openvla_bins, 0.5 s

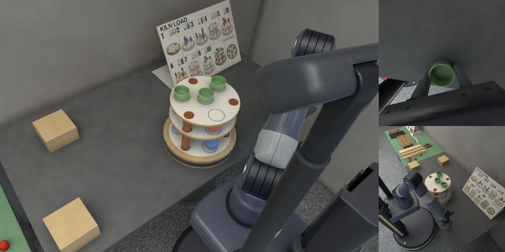R 371 -34 1325, -8 65 76, 40 -67 62, 53. Base. Camera 974, 7 -65 -75

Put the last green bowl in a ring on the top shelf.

130 98 92 128 128 128 110 128 128 128
